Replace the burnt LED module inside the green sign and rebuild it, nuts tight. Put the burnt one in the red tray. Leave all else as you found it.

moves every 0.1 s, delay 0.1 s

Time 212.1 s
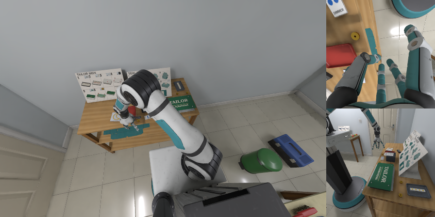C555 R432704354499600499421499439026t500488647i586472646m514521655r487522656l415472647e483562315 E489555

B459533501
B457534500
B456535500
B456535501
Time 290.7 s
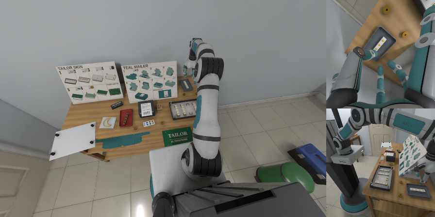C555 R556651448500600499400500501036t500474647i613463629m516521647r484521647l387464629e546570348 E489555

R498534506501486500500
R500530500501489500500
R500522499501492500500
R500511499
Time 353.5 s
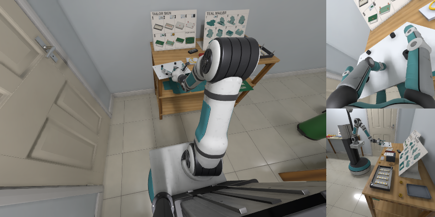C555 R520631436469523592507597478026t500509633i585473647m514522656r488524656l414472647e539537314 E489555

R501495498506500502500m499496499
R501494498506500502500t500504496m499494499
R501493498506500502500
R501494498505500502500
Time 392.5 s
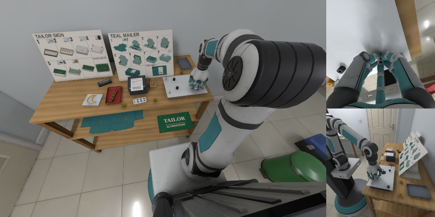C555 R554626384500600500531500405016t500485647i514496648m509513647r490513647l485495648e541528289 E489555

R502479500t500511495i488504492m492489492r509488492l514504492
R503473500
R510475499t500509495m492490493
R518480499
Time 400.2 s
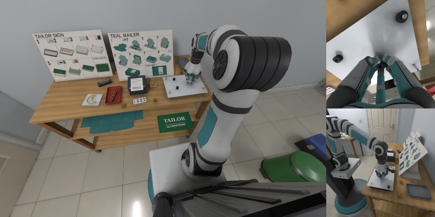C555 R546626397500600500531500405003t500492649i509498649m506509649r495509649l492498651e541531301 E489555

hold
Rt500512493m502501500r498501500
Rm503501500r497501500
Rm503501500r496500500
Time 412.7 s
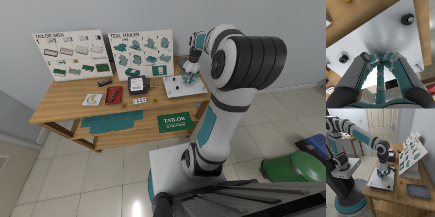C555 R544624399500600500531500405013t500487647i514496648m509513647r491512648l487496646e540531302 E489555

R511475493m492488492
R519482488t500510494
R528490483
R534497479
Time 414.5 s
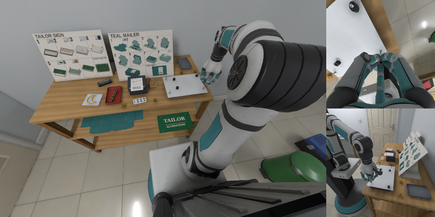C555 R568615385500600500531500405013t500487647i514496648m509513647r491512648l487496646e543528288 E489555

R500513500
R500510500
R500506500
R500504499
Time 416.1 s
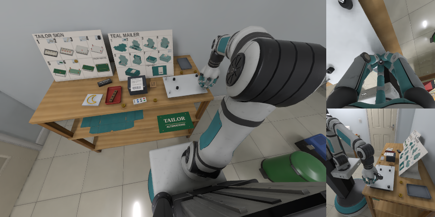C555 R568623385500600499531499405013t500487647i514496647m509513647r491512648l487496646e544529292 E489555

R500507499
hold
hold
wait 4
Rt500505498i492502496m496494496r505493496l505502497
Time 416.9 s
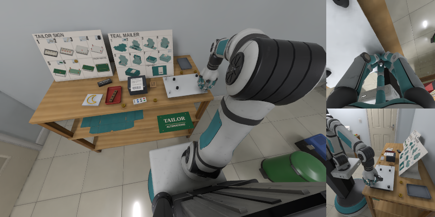C555 R568627385500600499531499405013t500487647i514496647m509512647r492512648l487496646e544529292 E489555

Rt500499500i499500500m500499500r500499500l501500500
R501501500i501500500m500501500r500501500l499500500
Rm500501500r500501500
Rt500500499i501500499m500501499l499500499
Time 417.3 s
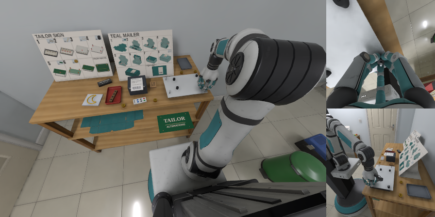C555 R568626385500600500531500405016t500485648i515496648m509514647r491513648l486495647e544529293 E489555

R500500499t500499500i501500500m501501500r499501500
R500493499t500495500i505499500m503504500r497505500l495499500
R500486499t500490499i508497499m505506500r495508499l492498500
R501482499t500490499i509497499m506508500r494508499l490497501
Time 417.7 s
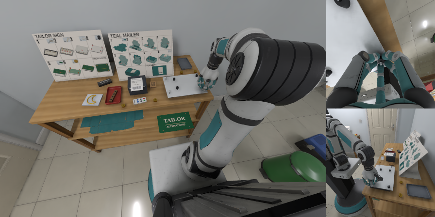C555 R568625385500600499531499405022t500482647i518495647m511516647r489515648l483495646e544529292 E489555

R500482499i506497500m504505500r496505500
R500483500500499500500m502502500r498502500l497499500
R498485499500498500500
R491490499500497500500
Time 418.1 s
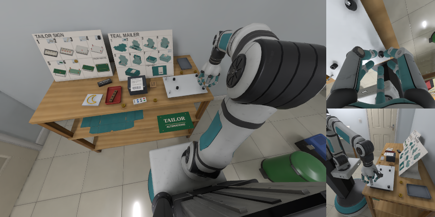C555 R567617385500600500532500405037t500474647i525492647m516522647r485521647l476492646e543528289 E489555

R482494498500496500500
R467497497500494500500
R455498495500492500500
R447499494500490500500
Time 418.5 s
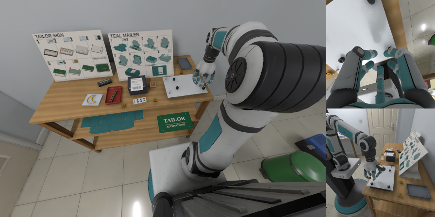C555 R554615384501600500541499409037t500474647i525492647m516521647r485521647l476492646e541528286 E489555

R444500495500490501500
R444500495500490501500
R449500495500491501500
R463499496500493501500
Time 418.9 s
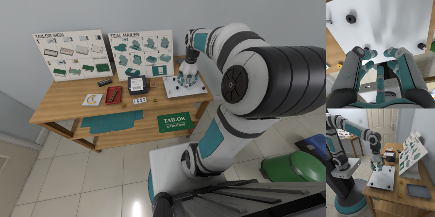C555 R533615382501600500552499415037t500474647i525492647m516521647r485521647l476492646e539527284 E489555

R477499497500495501500
R490499499
hold
hold
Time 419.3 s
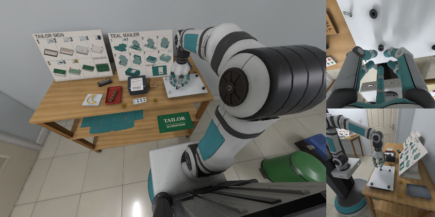C555 R524615381500600500557499418037t500474647i525492647m516521647r485521647l476492646e538527284 E489555

hold
hold
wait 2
R501504502
R501508505
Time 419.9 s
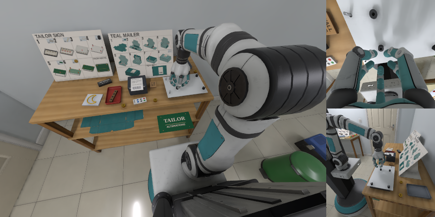C555 R524615381500600500557500418037t500474647i525492647m516521647r485521647l476492646e538527284 E489555

R502513508
R502516508501500500500
R501516505
R501514502
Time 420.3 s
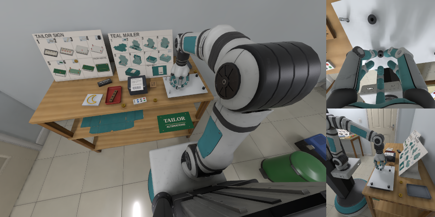C555 R524622385500600500557500418037t500474647i525492647m516521647r485521647l476492646e537528289 E489555

R501512500
R501509499
hold
R500500499
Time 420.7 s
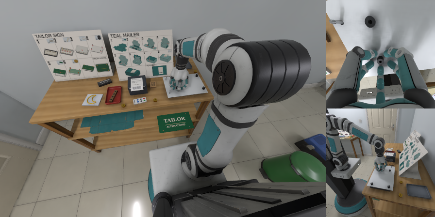C555 R524627385500600500557500418037t500474647i525492647m516521647r485521647l476492646e537528290 E489555

hold
R501500499
Rt500502500i498501500m498498500r501498500l501500500
Rt500505500i495502500m497496500r503496500l504501500
Ri495502500m497496500r503496500
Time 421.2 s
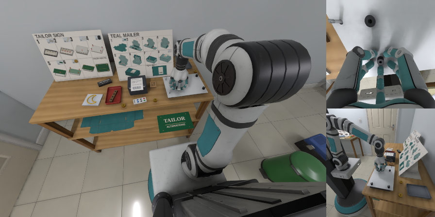C555 R524627385500600500557500418036t500474646i524492647m515521647r485521647l476492646e537528290 E489555

Rt500505500i495502500m497495500r503496500l504501500
Rt500505500i495502500m497495500r503496500l504501500
Rt500505500i495502500m497496500r503496500l504501500
Rt500505500i494502500m496496500r503496500l504501500
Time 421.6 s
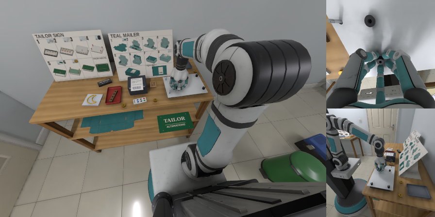C555 R524627385500600500557500418022t500481647i518494647m511515647r489515647l481494646e537528290 E489555

Rt500505500i494502500m496495500r503496500l505501500
Rt500505500i494502500r503496500l505501500
Rt500500499i499500499m500499499r501499499l505502500
R500500500t500503497i494502496m497495496r504495496l504502497
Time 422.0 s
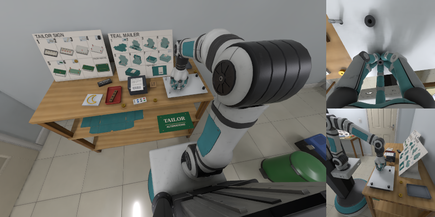C555 R524626385500600500557500418015t500485648i514496648m508512648r490513648l484495647e537528290 E489555

R500495500t500507496i490503494m494491494r507491494l508503495
R501487499t500510495i486505491m491488492r508489492l511504492
R500477498t500509496i486505492
R498472497r507489493
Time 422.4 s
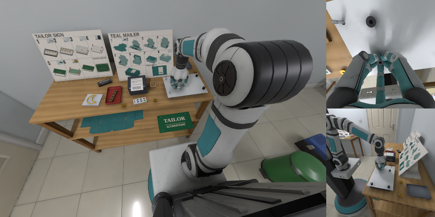C555 R524623385500600500557500418013t500486646i513496647m508511647r491512646l485495646e537528288 E489555

R492474492i487504493
R485481486m493489493
R479490482
R476497480
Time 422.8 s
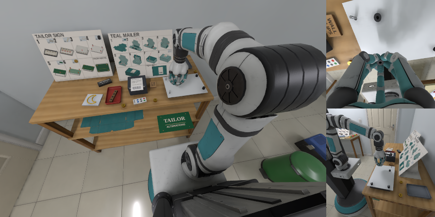C555 R520614382500600501557500418013t500486646i513496647m508511646r491512646l485495646e537527284 E489555

R481500483
R487499488
R494499494
R499499498
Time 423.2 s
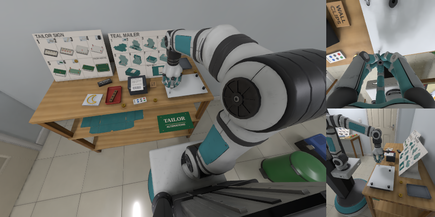C555 R511613375500600501557500418013t500486646i513495647m508511646r491512646l485495646e538527279 E489555

hold
hold
hold
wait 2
R501504499i487505492
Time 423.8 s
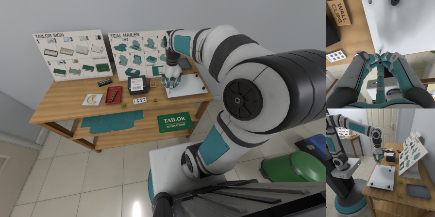C555 R511613375500600500557500418013t500486646i513495647m508511646r491512646l485495646e538527279 E489555

R501510500
R500513500
R500514500
R501510500
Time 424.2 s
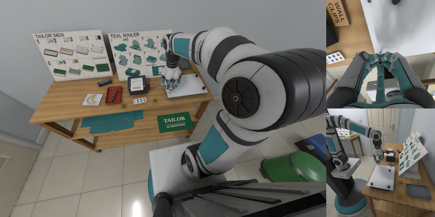C555 R511618375500600500557500418013t500486646i513496647m508511646r491512646l485495646e537527281 E489555

R501506500
R501504499
R501504499
hold
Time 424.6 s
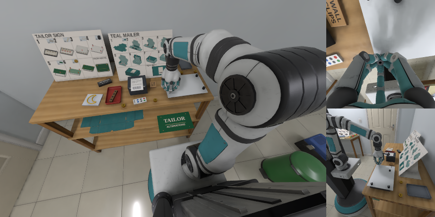C555 R511621375500600500557500418013t500486646i513496647m508511646r491512646l485495646e537527281 E489555

hold
hold
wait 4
R501505499
R501510499
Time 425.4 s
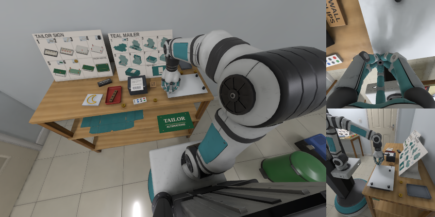C555 R511621375500600500557500418013t500486646i513496647m508511646r491512646l485495646e537527282 E489555

R501512500
R501515500499500500500
R501509500
R501502499
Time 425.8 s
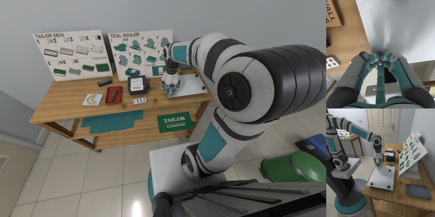C555 R511627375500600500557499418013t500486646i513496647m508511646r491512646l485495646e536527284 E489555

hold
hold
hold
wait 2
Rt500505498i494503497m497495497r503494497l505502498
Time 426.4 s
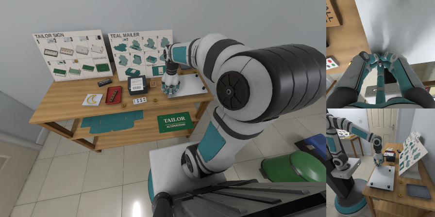C555 R511627375500600500557500418013t500486646i513496647m508511646r491512646l485495646e536527283 E489555

Rt500501500i499500500m500499500r500499500l501500500
Rt500499500i501500500m500501500r500501500l499500500
Rr500501500
Rt500499499i501500499m500501499r500501499l499500499
R501499500t500499499m501501499r499501499
R501493500t500495500i505498500m503504500r497504500l495499500
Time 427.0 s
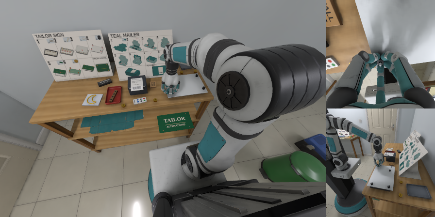C555 R511627375500600500557500418016t500484646i514495647m509513647r490514647l483494646e536527284 E489555

R501486500t500491500i510497500m506507500r495507500l492498500
R501482499t500491500i510497500m506507500l491497500
R501482499l494498500
R501483500t500498500i503499500l498499501
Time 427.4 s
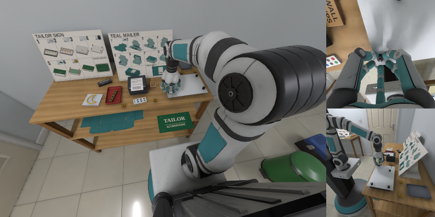C555 R511621375500600500557500418033t500475646i523493646m514519646r486520646l476492646e537527281 E489555

R501486501
R503490507
R506493516500501500500
R510497529
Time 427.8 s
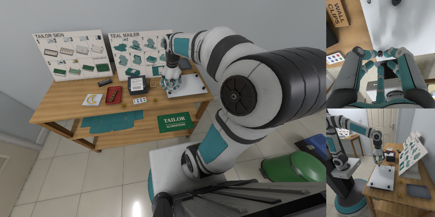C555 R512616377500600500557500418036t500474646i525492646m515521646r485521646l475492647e537527283 E489555

R513499540500501500500
R514500546
R514499545501501500500
R511499534
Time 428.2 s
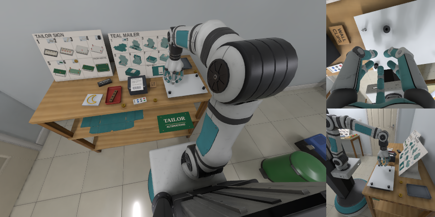C555 R516615392500600499556499417036t500474646i525492646m515521646r485521646l475492647e535529295 E489555

R508499521
R504499509
hold
hold
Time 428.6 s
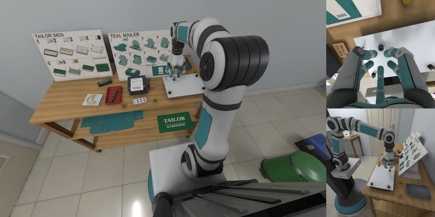C555 R520616403500600500556500417036t500474646i525492646m515521646r485521646l475492647e535532304 E489555

hold
hold
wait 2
R501503502
R502507506
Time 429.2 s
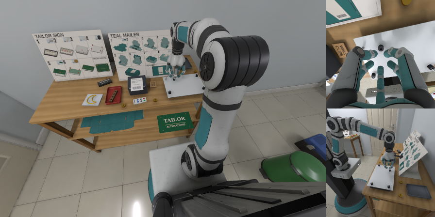C555 R520616403500600500556500417036t500474646i525492646m515521646r485521646l475492647e535532305 E489555

R502512509
R502515509
R502516505500501501500
R501514501
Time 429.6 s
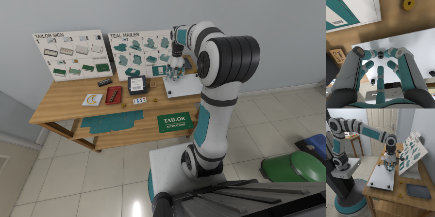C555 R520622407500600500556500417036t500474646i525492646m515521646r485521646l475492647e534534308 E489555

R501511499500500500500
R500509499
hold
hold
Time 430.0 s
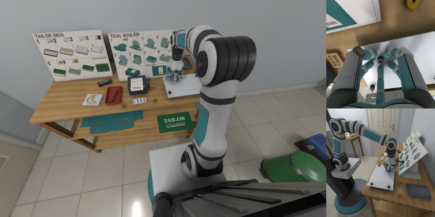C555 R520627407500600500555500417036t500474646i525492646m515521646r485521646l475492647e534535310 E489555

R501499499
hold
Rt500501500i499500500m499499500r501499500l502501500
Rt500505500i496501500m497497500r503496500l505502500
R501499499500499500500
Rt500504500i496501500m497497500r503496500l505502500
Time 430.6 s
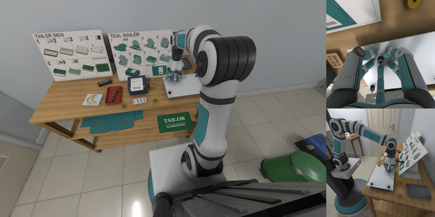C555 R520627407500600500555500417031t500477646i523492646m514519646r487519647l478493647e534535310 E489555

Rt500504500i496502500m498496500r503496500l505502500
Rt500504500i496502500m498496500r503496500l505502500
R501499500t500504500i496502500m498496500r503496500l506502500
Rt500505500i495501500m497496500r503496500l506502500
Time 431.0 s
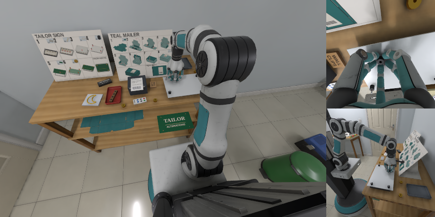C555 R520627407500600500556500417021t500482646i518494647m511515646r490514647l483495647e534535310 E489555

R501499499500501500500t500505500i495501500m497496500r503496500l506502499
Rt500505500i495501500m497496500r503495500
R501499499t500502499i496501498m498497498r502496498l505501498
R501494500t500505496i492503494m495493494r505493494l509503494
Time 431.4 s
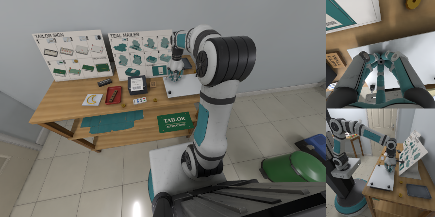C555 R520626407500600500555500417014t500485648i516495648m510513648r492512648l487496648e534535310 E489555

R500487500t500508494i487504492m492490492r508489491l513504492
R500478499
R498473499r507491493
R491475500
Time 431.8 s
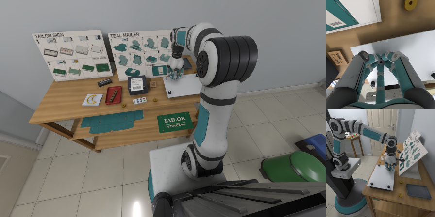C555 R520620407500600500555500417013t500486646i515495646m509512646r492511646l488496647e534534308 E489555

R483481499
R476489499
R472495500
R476499500
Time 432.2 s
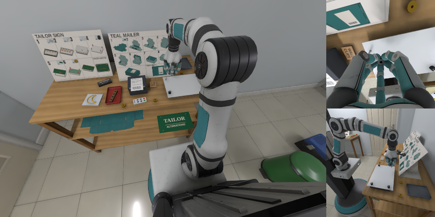C555 R512613407500600500555500417013t500486646i515495646m509512646r492511646l488496647e531535309 E489555

R484499500
R493499499
R499499499500500501500
hold
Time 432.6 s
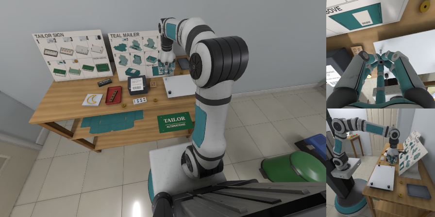C555 R505613407500600500555499417013t500486646i515495646m509512646r492511646l488496647e530535310 E489555

hold
hold
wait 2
R501505499
R501510499
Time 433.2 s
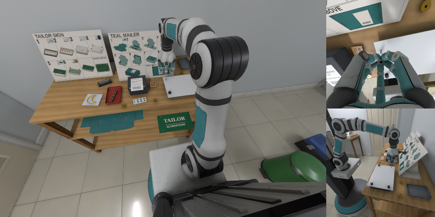C555 R505613407500600500555500417013t500486646i515495646m509512646r492511646l488496647e530535310 E489555

R501513499501500500500
R502513499i487503493r508492494
R501510499
R501506500
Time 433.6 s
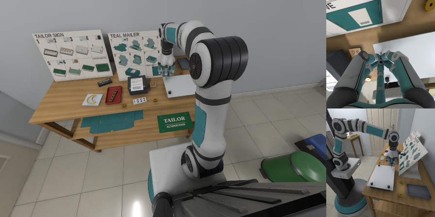C555 R505618407500600500555500417013t500486646i515495646m509512646r492511646l488496647e530535310 E489555

R501504500
R501503499
R501502499
hold
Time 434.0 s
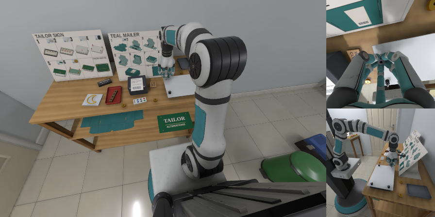C555 R505621407500600500555500417013t500486646i515495646m509512646r492511646l488496647e530536311 E489555

hold
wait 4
R501505499
R501510499
R501512500
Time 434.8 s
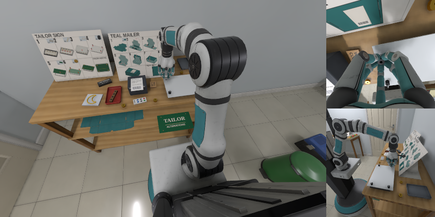C555 R505623407500600500555500417013t500486646i515495646m509512646r493511646l488496647e530536311 E489555

R501511500
R501507499
hold
Ri487503492r506491494l512502493
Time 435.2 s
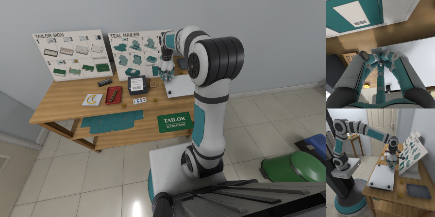C555 R505627407500600500555500417013t500486646i515495646m509512646r493511646l488496646e530536312 E489555

hold
hold
hold
hold
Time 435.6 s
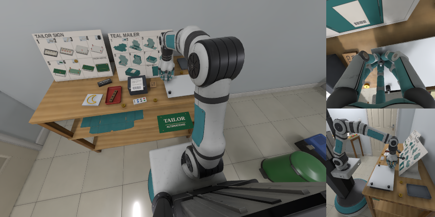C555 R505627407500600500555500417013t500486646i515495646m509512646r492511646l488496646e530536312 E489555

Rt500504498i493502497m496496497r504496497l506502497
R501500500500499500500t500501500i499500500m500499500r501500500l501500500
Rt500499500i501500500m500501500r500501500l499500500
R501500499500500500500r499500500
R501500499500501500500t500499499i501500499m500501499r499500499l499499499
